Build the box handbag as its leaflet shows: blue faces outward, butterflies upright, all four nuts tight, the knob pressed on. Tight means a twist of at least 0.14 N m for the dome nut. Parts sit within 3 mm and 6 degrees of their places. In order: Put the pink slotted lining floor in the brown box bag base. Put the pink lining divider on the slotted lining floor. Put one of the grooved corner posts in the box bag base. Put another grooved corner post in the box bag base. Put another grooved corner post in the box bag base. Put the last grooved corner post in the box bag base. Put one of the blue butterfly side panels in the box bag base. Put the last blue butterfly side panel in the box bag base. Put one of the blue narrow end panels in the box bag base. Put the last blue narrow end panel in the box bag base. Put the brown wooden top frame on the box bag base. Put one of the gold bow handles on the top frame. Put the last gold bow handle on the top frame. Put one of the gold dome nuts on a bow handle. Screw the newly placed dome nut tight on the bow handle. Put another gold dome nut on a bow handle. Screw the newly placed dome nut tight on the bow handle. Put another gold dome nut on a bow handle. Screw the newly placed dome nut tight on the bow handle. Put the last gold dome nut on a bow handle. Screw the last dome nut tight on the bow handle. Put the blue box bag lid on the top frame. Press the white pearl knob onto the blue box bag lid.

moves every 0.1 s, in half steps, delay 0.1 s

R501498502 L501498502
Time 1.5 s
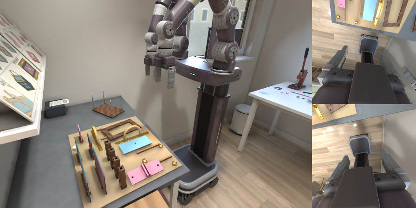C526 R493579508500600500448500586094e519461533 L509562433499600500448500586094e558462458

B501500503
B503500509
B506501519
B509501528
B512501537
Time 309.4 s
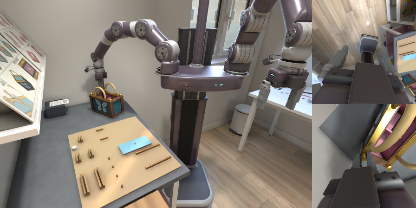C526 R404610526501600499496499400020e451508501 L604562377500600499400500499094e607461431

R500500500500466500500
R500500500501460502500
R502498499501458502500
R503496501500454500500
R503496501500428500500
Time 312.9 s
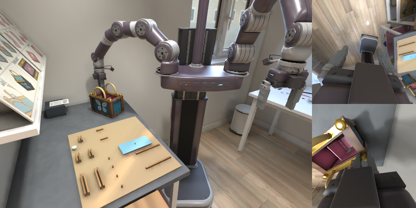C526 R404610526500600499456501590020e452508501 L604562377500600499400500499094e607461431

R503498501502618499500
R503498501501616497500
R503498501500618500500
R503498501500618500500
R503498501500612500500
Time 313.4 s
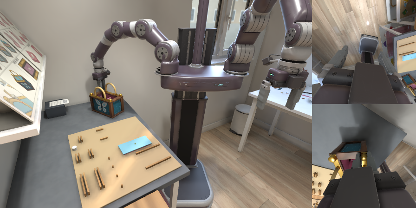C526 R404610526500600500560500580020e451508501 L604562377500600499400500499094e607461431

R503496501500586500500
R503496501500558500500
R503496501500542500500
R503496501500538500500
R503496501500538500500
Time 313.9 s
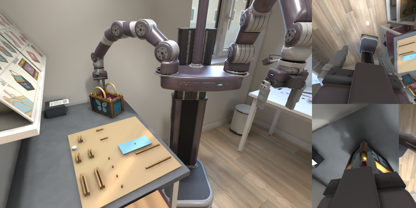C526 R404610526501600499596500528020e451508501 L604562377500600499400500499094e607461431

R503496501502544499500
R503496501502570499500
R502496499500600500500
R502496499501614502500
R502496499501616502500
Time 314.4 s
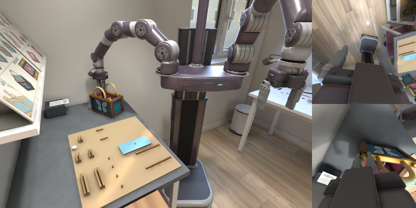C526 R404610526501600499593499462020e451508501 L604562377500600499400500499094e607461431

R503496501500618500500
R503496501500620500500
R503496501502618499500
R502496499502602499510
R502496499500520500509
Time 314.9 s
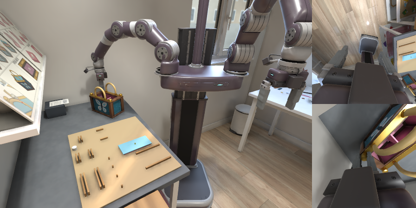C526 R404610526501600499510499401020e451508501 L604562377500600499400500499094e607461431

R502496499500432500500
R503498501500392500500
R502500499500384500500
R502500499498382501500
R502498499498382501500
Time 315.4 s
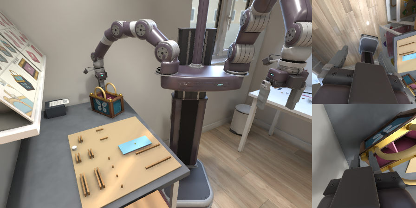C526 R404610526501600500570499429029e451508501 L604562377500600499400500499094e607461431

R503496501500382500500
R503498501500382500500
R502498499500382500500
R502498499500384500500
R502498499500384500500
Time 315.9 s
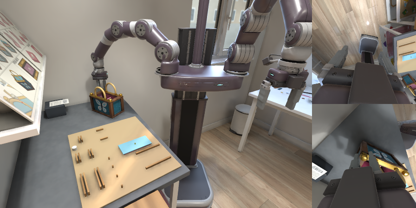C526 R404610526501600500595500530029e451508501 L604562377500600499400500499094e607461431

R503498501498382501500
R503498501498382501500
R503498501500384500500
R502498499500384500500
R502498499500382500500
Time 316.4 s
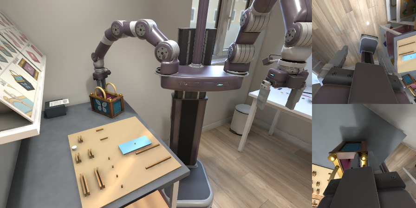C526 R404610526500600499518501598029e451507501 L604562377500600499400500499094e607461431

R502498499500382500500
R502498499500382500500
R502498499500382500500
R503498501500382500500
R503498501500384500500
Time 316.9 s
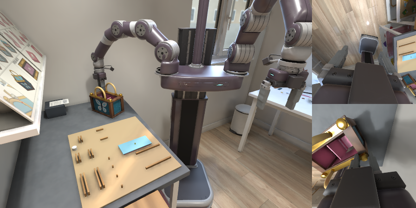C526 R404610526500600499421501561029e451508501 L604562377500600499400500499094e607461431

R502498499498392501500e505506497 Le500500500
R502498499498432501500
R503496501501474502500
hold
R502498499
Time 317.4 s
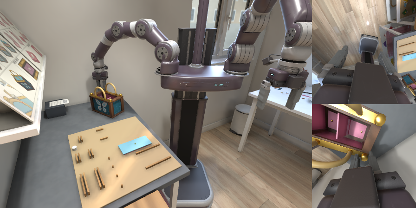C526 R404610526500600499400500502029e452508501 L604562377500600499400500499094e607461431

R502498499500510500489
R502498499500550500500
R502498499500592500500
R502498499500612500497
R502498499500616500500
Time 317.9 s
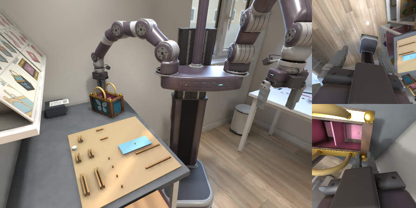C526 R404610526500600499411500546020e452508501 L604562377500600499400500499094e607461431

R502498499500618500500
R502498499500612500500
R502498499500586500500
R502498499500556500500
R502498499500542500500
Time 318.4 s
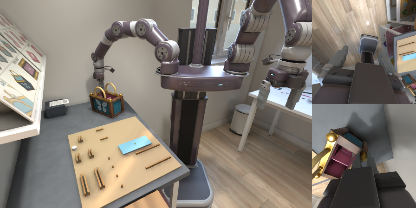C526 R404610526500600499484501599020e452508501 L604562377500600499400500499094e607461431

R502498499500540500500
R502498499500538500500
R502498499500544500500
R502498499500570500500
R502498499500600500500
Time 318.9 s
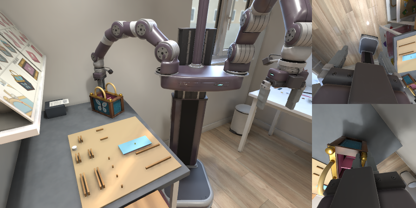C526 R404610526500600500525500597020e451508501 L604562377500600499400500499094e607461431

R501498497500614500500
R501498497500616500500
R502498499500618500500
R502498499500618500500
R502498499500618500500
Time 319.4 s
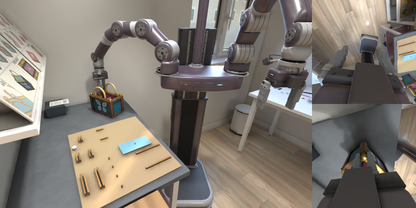C526 R404610526500600500597500526020e451508501 L604562377500600499400500499094e607461431

R502498499500616500500
R501498497500616500500
R501498497500612500500
R501498497500586500500
R502498499500556500500
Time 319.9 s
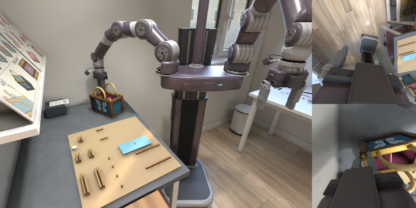C526 R404610526501600499571499429020e451508501 L604562377500600499400500499094e607461431

R502498499500542500500
R502498499500538500500
R502498499500538500500
R502500499500544500500
R502500499500572500500
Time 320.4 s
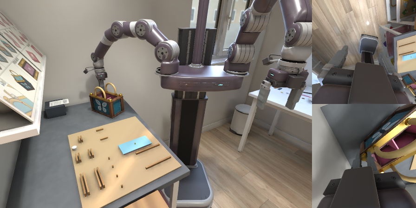C526 R404610526501600499538499407020e451508501 L604562377500600499400500499094e607461431

R502500499500584500510
R502500499500518500509
R500498500501434502500
R502496499501390502500
R502496499500382500500
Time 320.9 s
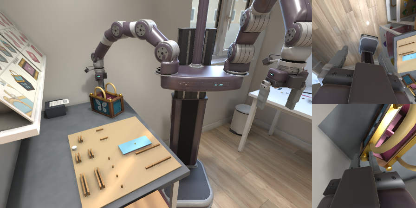C526 R403610526500600499533499406029e451508501 L604562377500600499400500499094e607461431

R502498499500382500500
R503498501500384500500
R503498501500382500500
R503498501500382500500
R502498499500384500500
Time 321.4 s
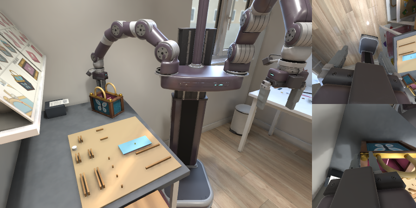C526 R404610526500600500599500486029e451508501 L604562377500600499400500499094e607461431

R502498499500384500500
R502498499499382498500
R503498501499382498500
R502498499498384501500
R502498499498384501500
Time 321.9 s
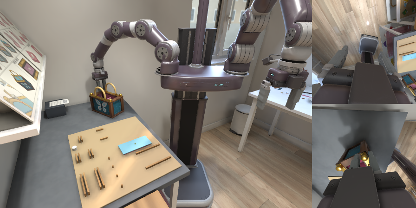C526 R404610526501600499558500581029e451508501 L604562377500600499400500499094e607461431

R503498501500382500500
R503498501500382500500
R502498499500384500500
R502498499500384500500
R502498499500384500500
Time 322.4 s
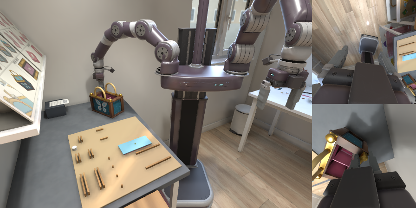C526 R404610526501600499455501590029e451508501 L604562377500600499400500499094e607461431

R502498499498382501500
R503498501498382501500
R503496501501392502500
R502496499501432502500
R502498499
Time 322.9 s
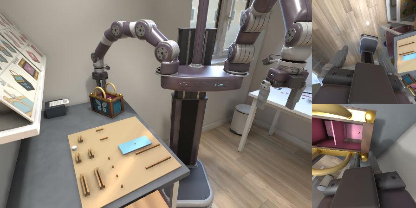C526 R404610526500600499400500509029e451508501 L604562377500600499400500499094e607461431

R502500499500496500500
hold
R503498501500508500488
R503496501500550500500
R502496499500592500500
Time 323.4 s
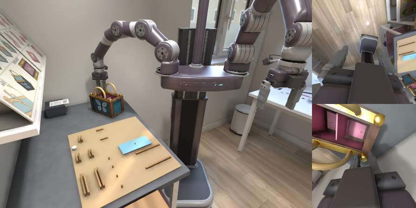C526 R404610526501600499401501510020e451508501 L604562377500600499400500499094e607461431

R502496499500612500500
R502496499500618500500
R503496501500618500500e503508498 Le502500499
R503496501500616500500
R502496499500616500500
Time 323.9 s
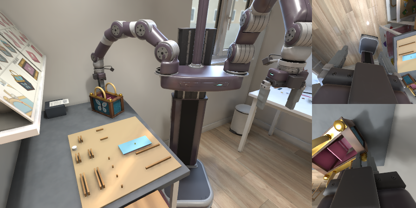C526 R404610526500600499459501591020e452509501 L604562377500600499400500499094e607461431

R502496499500612500500
R502496499500584500500
R503496498500556500500
R503496498500542500500
R503496498499538498500
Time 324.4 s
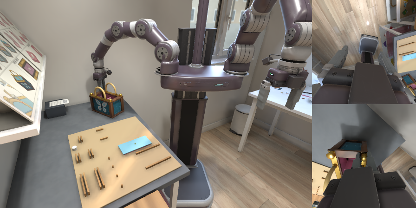C526 R404610526500600499536501593020e452508501 L604562377500600499400500499094e607461431

R503496498499538498500
R503496498500544500500
R503496498500570500500
R503496498500598500500
R502498499500614500500
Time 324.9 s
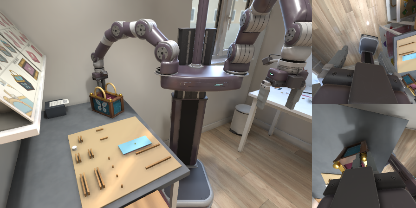C526 R404610526501600499577500564020e451508501 L604562377500600499400500499094e607461431

R501496497500616500500
R501496497500616500500
R502496499500618500500
R503496498500618500500
R503496498500616500500
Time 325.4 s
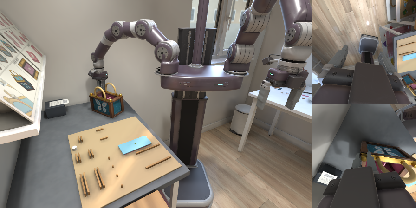C526 R404610526500600499592499462020e451508501 L604562377500600499400500499094e607461431

R502496499500616500500
R502496499502618499500
R502496499502618499500
R502496499500600500509
R503496501500520500500
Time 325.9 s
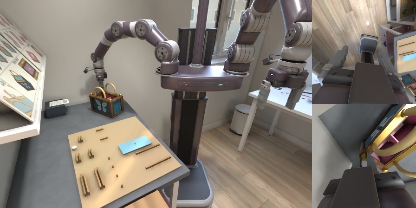C526 R404610526501600499510499401020e451508501 L604562377500600499400500499094e607461431

R503496501501434502500
R502498499500392500500
R502498499500384500500
R502500499498384501500
R503500501498382501500
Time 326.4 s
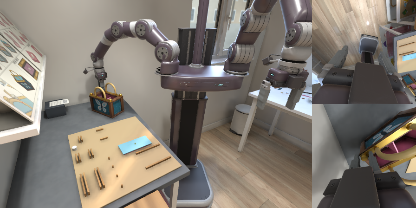C526 R404610526500600500570500429029e451508501 L604562377500600499400500499094e607461431

R503498501500382500500
R502496499500384500500
R502496499500384500500
R502498499500384500500
R502498499500384500500
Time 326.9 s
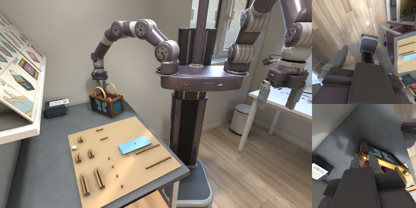C526 R404610526500600499596500528029e451508501 L604562377500600499400500499094e607461431

R502498499500382500500
R503498501500384500500
R503498501500384500500
R503498501500384500500
R502498499500382500500
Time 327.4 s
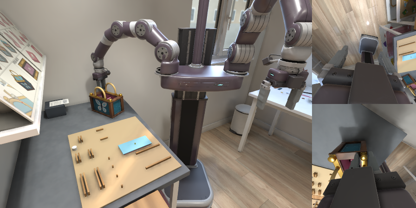C526 R404610526500600500520500598029e451508501 L604562377500600499400500499094e607461431

R502498499500384500500
R502498499500384500500
R503498501500384500500
R503498501500384500500
R502498499500384500500
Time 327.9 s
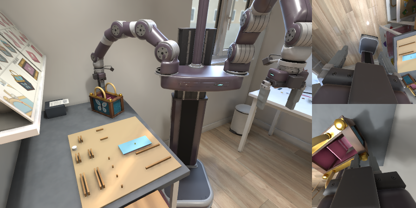C526 R404610526500600500423501564029e451508501 L604562377500600499400500499094e607461431

R502498499500392500500
R502498499500430500500
hold
hold
hold
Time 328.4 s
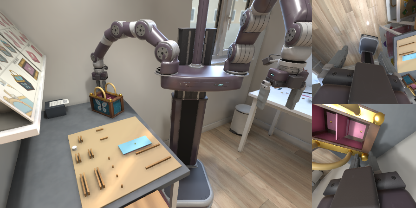C526 R404610526501600500400501506029e451508501 L604562377500600499400500499094e607461431

R503498501500548500489
R503498501500596500500
R503498501500616500500
R502498499500616500500
R503498501500616500500
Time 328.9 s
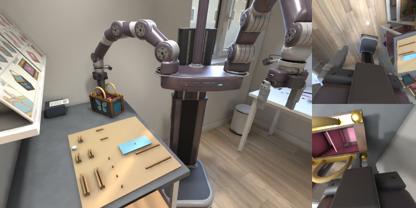C526 R404610526501600499425501566020e451508501 L604562377500600499400500499094e607461431

R503498501501618502500
R503498501503616501500
R503498501500616500500
R503498501500616500497
R503498501500618500500
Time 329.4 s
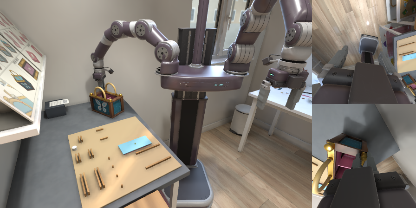C526 R404610526500600500523500597020e451508501 L604562377500600499400500499094e607461431

R503496501500616500500
R503496501500616500500e503506498 Le500500500
R503496501500618500500
R503496501500616500500
R502496499500616500500
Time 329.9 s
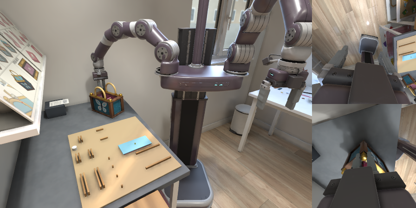C526 R404610526501600499597499525020e451509501 L604562377500600499400500499094e607461431

R502496499502616499500
R502496499502616499500
R502496499501616502500
R502496499501616502500
R503496501500616500500
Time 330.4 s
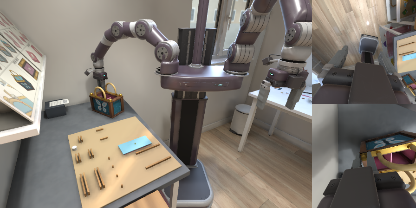C526 R404610526501600499568499426020e451508501 L604562377500600499400500499094e607461431

R503496501500618500500
R503496501500602500509
R503496498500520500500
R503496498500434500500
R502500499500392500500
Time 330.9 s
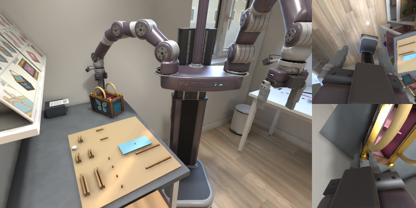C526 R404610526501600499514499401029e451508501 L604562377500600499400500499094e607461431

R502500499500384500500
R502498499500384500500
R503498501500384500500
R503498501498384501500
R503498501498384501500
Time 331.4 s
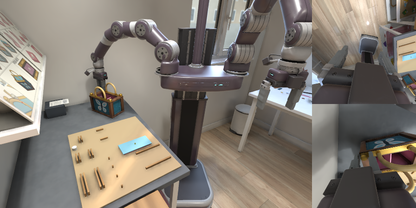C526 R404610526501600500593499464029e451508501 L604562377500600499400500499094e607461431

R502498499500384500500
R502498499500384500500
R502498499500384500500
R503498501498384501500
R502496499498384501500
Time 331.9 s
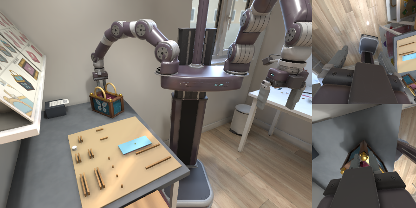C526 R404610526501600500576500565029e451508501 L604562377500600499400500499094e607461431

R502498499500384500500
R500498500500384500500
R503498501500384500500
R503498501500384500500
R502498499500384500500
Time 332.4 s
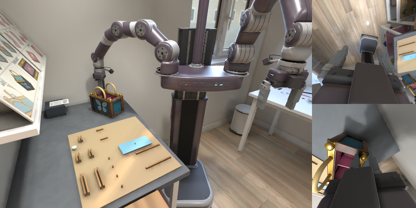C526 R404610526501600499478501598029e451508501 L604562377500600499400500499094e607461431

R502498499500384500500
R502496499498384501500
R502498499498384501500
R503498501501392502500
R503498501501430502500
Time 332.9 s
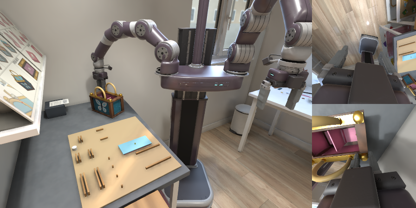C526 R404610526501600499404501528029e451508501 L604562377500600499400500499094e607461431

hold
hold
hold
R502498499500548500488
R502498499500596500500
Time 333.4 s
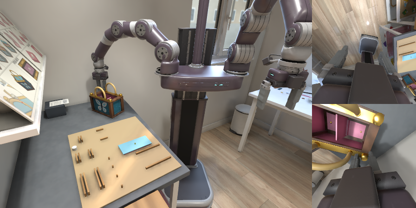C526 R404610526500600499401500511029e451508501 L604562377500600499400500499094e607461431

R502498499500614500500
R502498499500616500500
R502498499500616500500
R502498499499616498496
R502498499499616498500
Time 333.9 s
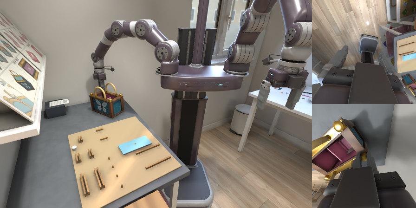C526 R404610526500600499461501592020e451508501 L604562377500600499400500499094e607461431

R502498499500612500500
R502498499500584500500
R502498499500556500500
R502498499500542500500
R502498499500540500500
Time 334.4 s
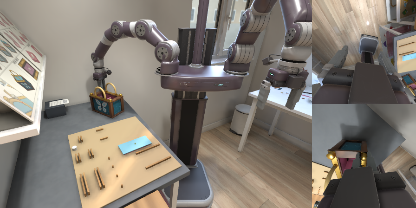C526 R404610526500600499537501593020e451508501 L604562377500600499400500499094e607461431

R502498499500538500500
R502498499500542500500
R502498499500570500500
R502498499500598500500
R501498497500612500500
